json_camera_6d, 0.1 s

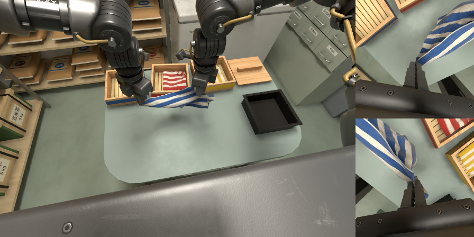R 81 -99 613, 0 49 87, 31 -83 47, 4. L -135 -65 593, 0 49 87, 81 51 -28, 2. Camera 681, 0 -49 -87
{"right": {"position": [0.081, -0.099, 0.613], "rotation": [-0.952, -0.266, 0.151, 0.306, -0.830, 0.466], "gripper": 0.004}, "left": {"position": [-0.135, -0.065, 0.593], "rotation": [0.583, -0.710, 0.395, 0.813, 0.509, -0.283], "gripper": 0.002}}

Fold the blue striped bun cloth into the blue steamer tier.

{"right": {"position": [0.084, -0.072, 0.623], "rotation": [-0.952, -0.266, 0.151, 0.306, -0.829, 0.468], "gripper": 0.000}, "left": {"position": [-0.132, -0.038, 0.603], "rotation": [0.583, -0.707, 0.401, 0.813, 0.507, -0.288], "gripper": 0.000}}
